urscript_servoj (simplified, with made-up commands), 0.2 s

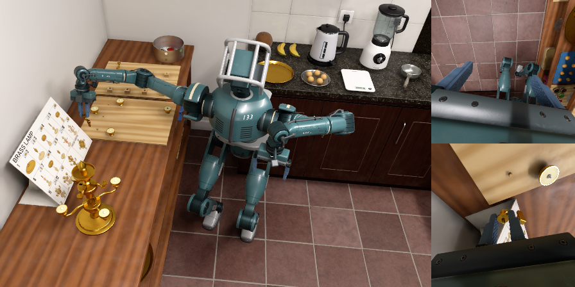R joints 96 108 -75 64 -85 98 130, 218 -735 126, 30 8 -95, -13 99 4, 21. L joints 147 47 -119 105 129 -97 50, 382 228 264, 0 0 -100, 0 -100 0, 110. Torso joints 245. Base. Camera 1476 343 1407, -70 -22 -68, -34 94 4
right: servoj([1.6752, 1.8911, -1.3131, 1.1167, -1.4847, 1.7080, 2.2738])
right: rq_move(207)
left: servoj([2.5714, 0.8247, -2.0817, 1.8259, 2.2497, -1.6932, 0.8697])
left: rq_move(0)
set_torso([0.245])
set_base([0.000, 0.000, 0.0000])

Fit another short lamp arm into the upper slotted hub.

right: servoj([1.6945, 1.8688, -1.3628, 1.2940, -1.4208, 1.7068, 2.2742])
right: rq_move(255)
left: servoj([2.5714, 0.8246, -2.0815, 1.8250, 2.2498, -1.6935, 0.8692])
set_base([0.000, 0.000, -0.0003])
